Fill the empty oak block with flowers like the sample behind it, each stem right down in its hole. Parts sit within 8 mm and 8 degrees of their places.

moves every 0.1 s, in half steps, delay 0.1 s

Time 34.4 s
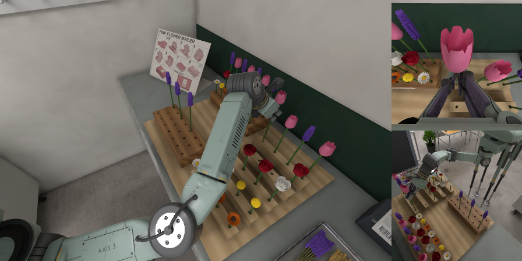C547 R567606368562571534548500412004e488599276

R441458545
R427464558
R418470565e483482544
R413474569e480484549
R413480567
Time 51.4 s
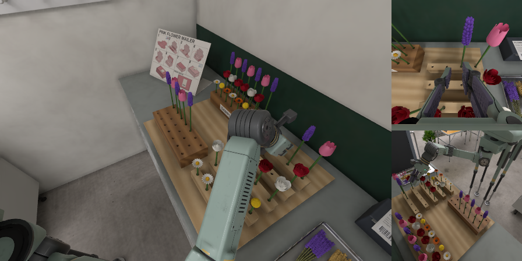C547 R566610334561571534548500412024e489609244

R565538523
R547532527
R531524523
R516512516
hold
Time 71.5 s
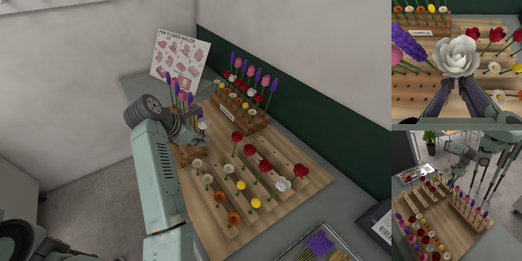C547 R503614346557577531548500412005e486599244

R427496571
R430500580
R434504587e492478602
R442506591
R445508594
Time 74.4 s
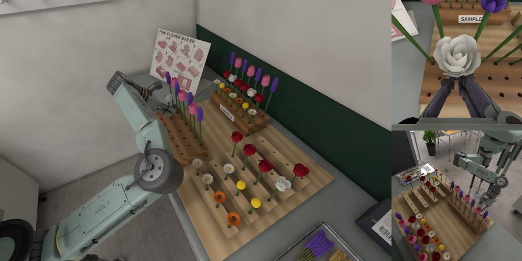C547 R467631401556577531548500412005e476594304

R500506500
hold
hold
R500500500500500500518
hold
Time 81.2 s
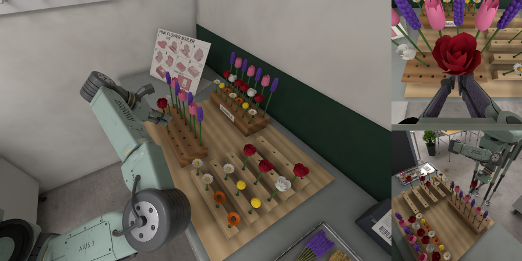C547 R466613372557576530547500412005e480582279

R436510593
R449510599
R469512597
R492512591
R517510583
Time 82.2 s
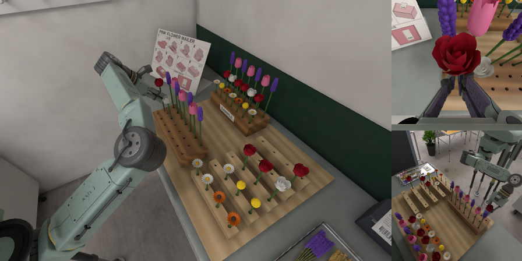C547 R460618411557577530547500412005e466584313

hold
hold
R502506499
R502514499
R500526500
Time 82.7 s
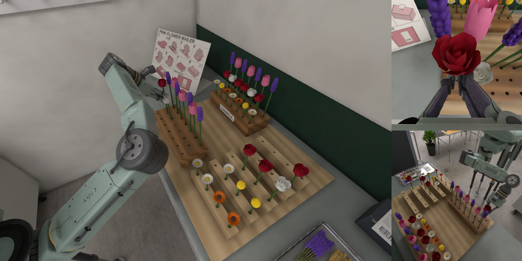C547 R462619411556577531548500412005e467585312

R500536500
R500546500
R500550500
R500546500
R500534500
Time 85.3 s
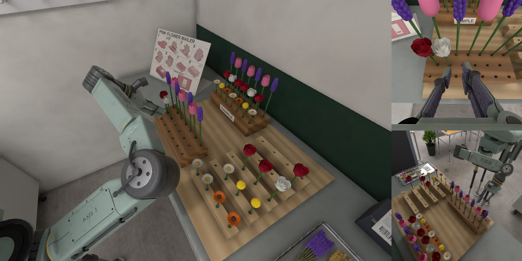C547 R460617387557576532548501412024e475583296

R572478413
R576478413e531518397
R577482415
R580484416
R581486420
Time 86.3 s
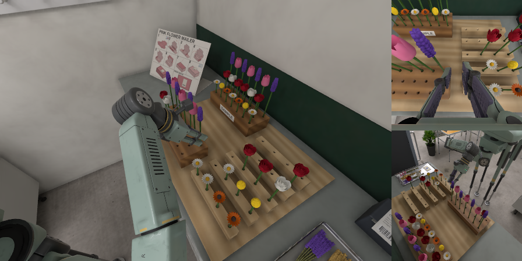C547 R501609343556577531548500412024e484593243

R589508432
R588514441
R585524451
R574536469
R563546485
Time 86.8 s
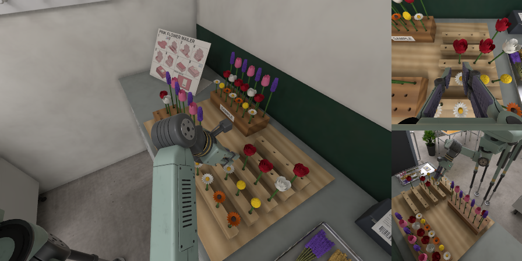C547 R522612328556577531548500412024e482604228

R551554506
R539562527
R532566538
R534564537
R530552528
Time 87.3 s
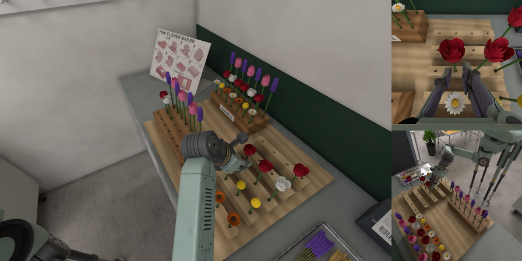C547 R536628331556577531548500412024e484612229

R522536516
R513518506
hold
hold
hold
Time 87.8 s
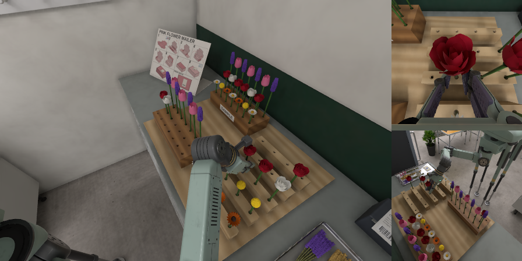C547 R540635334556577531548500412024e486617232

R500500500500500500482
hold
hold
hold
hold
hold
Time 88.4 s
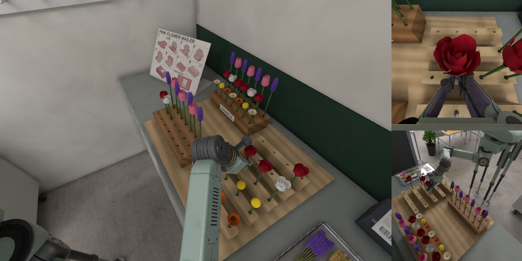C547 R540635335556577531548500412005e486617232

R500490500
R500476500
R500460500
R500448500
R500442500
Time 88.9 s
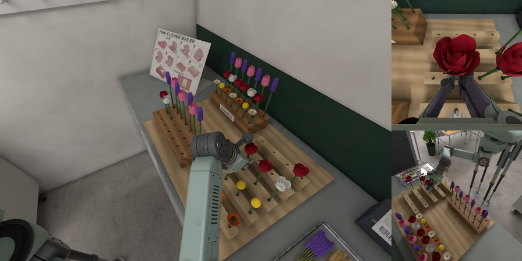C547 R541631334556577531548500412005e486614233

R500448500
R489454504
R470462506
R448468509e499486504
R430474513
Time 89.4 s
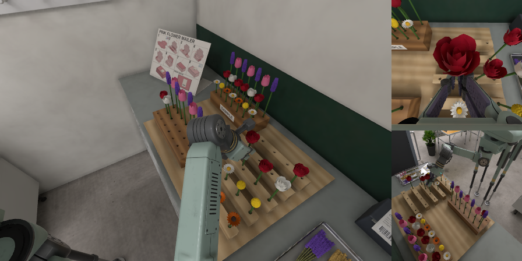C547 R538617335556577531548500412005e486606235

R418480521
R408486527
R401490533
R397494539
R399496546
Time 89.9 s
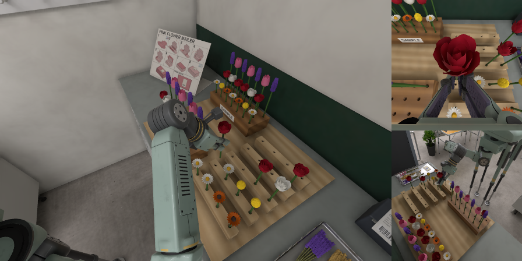C547 R515612341557576531548500412005e486601239

R400500554
R409504562
R417506572
R426510582
R432512588e493484604
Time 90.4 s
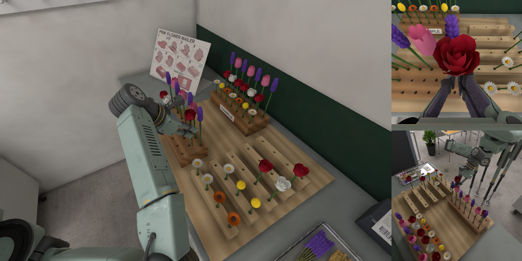C547 R490612356557576531548500412005e486592256

R445512588
R454512589
R463512584
R471512577
R482510565
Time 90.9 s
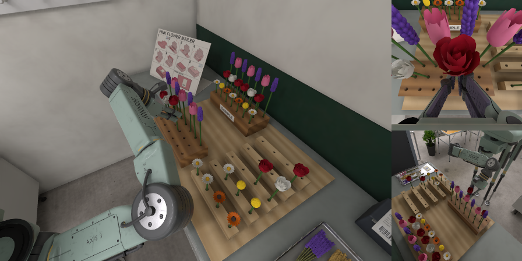C547 R476616380557577530547500412005e482587283

R489506548
R493504530
hold
R501500502
hold
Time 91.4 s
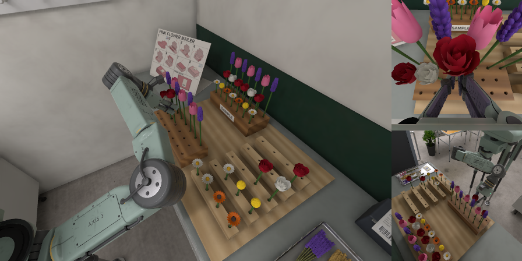C547 R473617391557577530548500412005e478587293

hold
R501506502
R499514503
R498528501
R500538500
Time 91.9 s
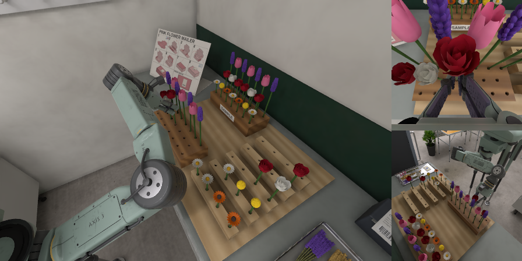C547 R473619391556577531548500412005e479588293

R502546499
R500550500
R500544500
R500534500
R500518500
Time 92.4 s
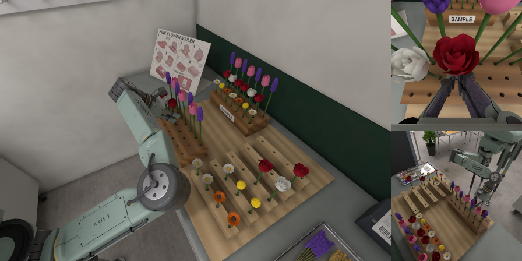C547 R473630391557576531548500412005e481593293

hold
hold
R500500500500500500518
hold
hold
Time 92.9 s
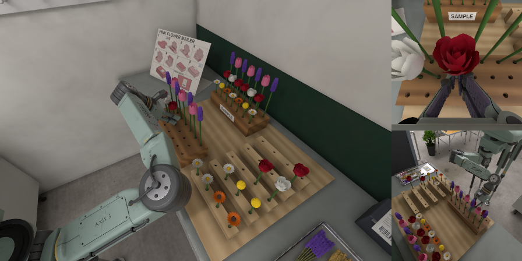C547 R473633391557577531548500412005e481594293

hold
hold
hold
R497496499
R487484494
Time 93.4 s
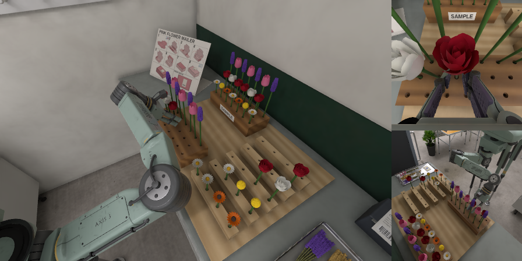C547 R473633391557576531548500412024e481594293

R475470489
R468456481
R471450470
R484446453
R502448436e511486450
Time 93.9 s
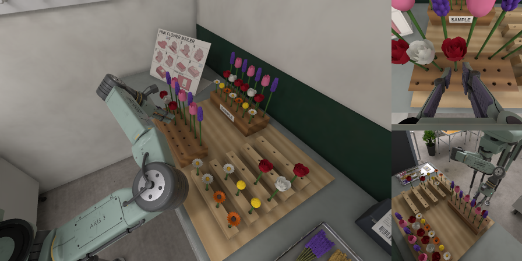C547 R466623386557576531548500412024e480589292

R524454420
R544462411
R558466409
R567470410
R572476413
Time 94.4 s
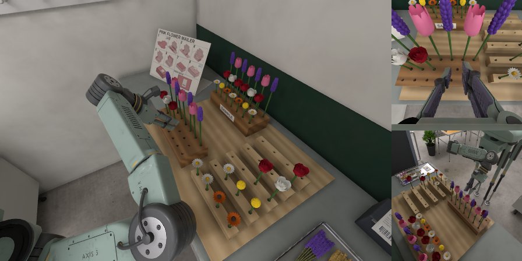C547 R475611364557576531548500412024e484587271

R573480415e508530404
R577480415e504534406
R578482419e497530410
R582486418e480506401
R581488420e474504403
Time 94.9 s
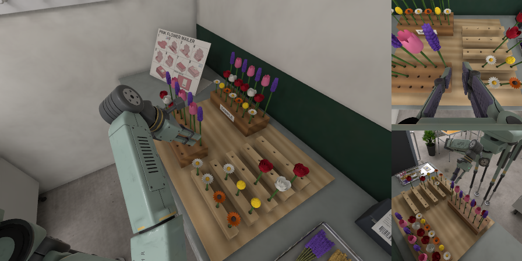C547 R495606341556577531548500412024e485594245

R582492422
R584496423
R587504427
R588512430
R590526440
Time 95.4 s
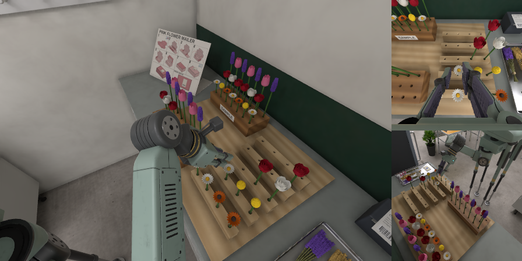C547 R518605321556577531548500412024e480600224

R585538452
R578554470
R566566490
R553574514e515550512
R542576532e518544521
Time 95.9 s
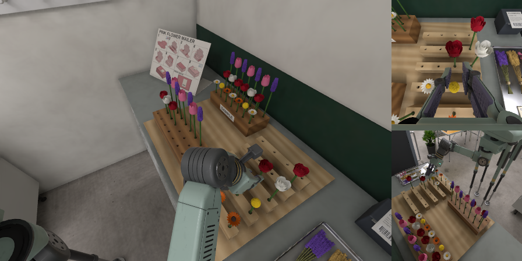C547 R537616312556577531548500412024e478612217

R536572539
R533562535
R527542525
R520526515
R508512506
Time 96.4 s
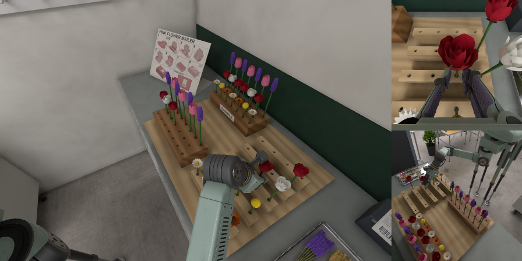C547 R548634320556577531548500412024e482621223

hold
hold
hold
R500500500500500500482
hold
hold
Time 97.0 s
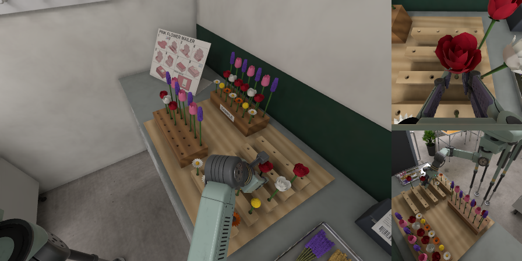C547 R548635320557577531548500412023e483622223

hold
hold
hold
R500496500
R500484500
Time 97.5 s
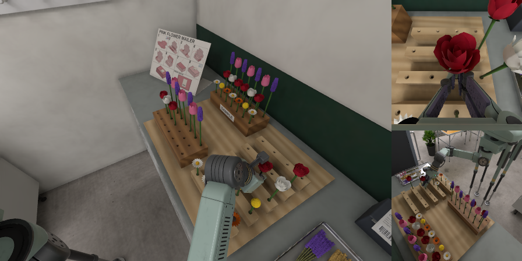C547 R548635320556577531548500412005e483622223

R500468500
R500452500
R500446500
R500444500
R497452503
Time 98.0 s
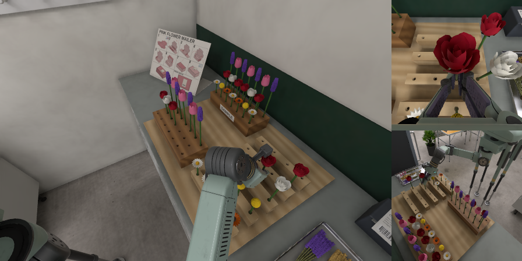C547 R548627320557577531548500412005e483616225

R484458514
R466464524
R448472534
R432476544
R420482550
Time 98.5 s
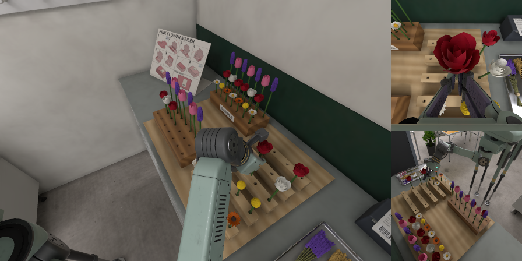C547 R542615325557576531548500412005e484609228

R412486551
R407492550e508480535
R399494551
R397498551
R401500552
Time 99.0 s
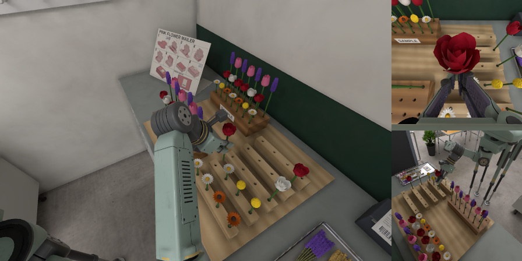C547 R518612338557576531548500412005e485602237

R403504558
R409508562
R414510571
R424512576e499478591
R435514583e496484596
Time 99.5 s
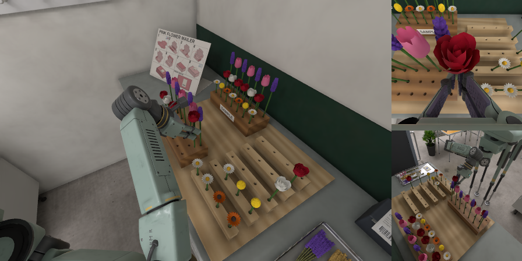C547 R493613354557576531548500412005e486593254

R448516585
R461514578
R471512571
R481510557
R490506539
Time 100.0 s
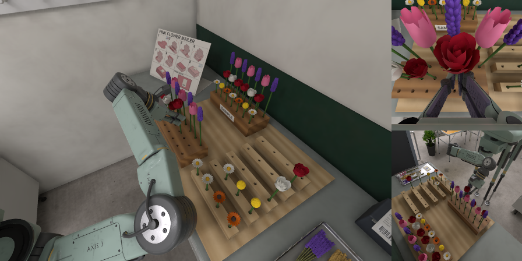C547 R480616374557577530547500412005e484589278

R496504520
hold
R500500500
hold
R500500500
R498506501
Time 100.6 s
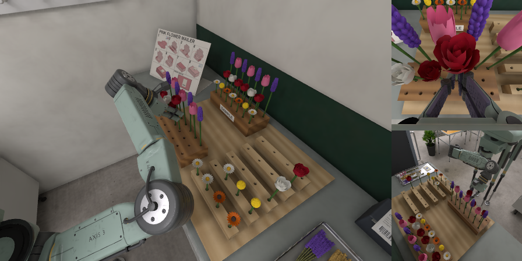C547 R478618381557577531548500412005e483589283

R498514501
R498526501
R500536500
R500546500
R500552500
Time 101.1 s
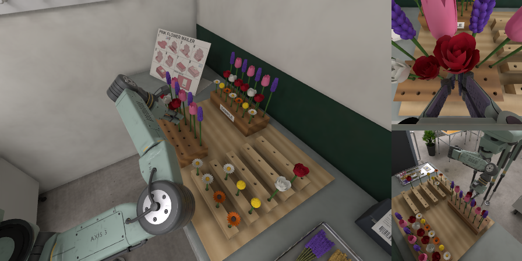C547 R478623381557576531548500412005e483591283

R500544500
R500532500
R500518500
hold
hold
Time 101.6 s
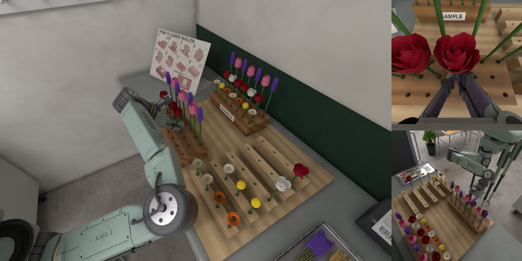C547 R478633381557576531548500412005e485596283

R500500500500500500518
hold
hold
hold
hold
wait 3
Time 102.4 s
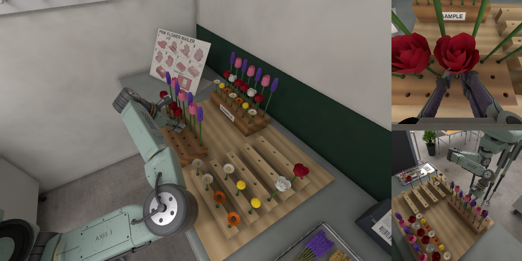C547 R478633381557576531548500412023e485596283

R497498499
R487484494
R475468489
R469452477
R471444463e496478482
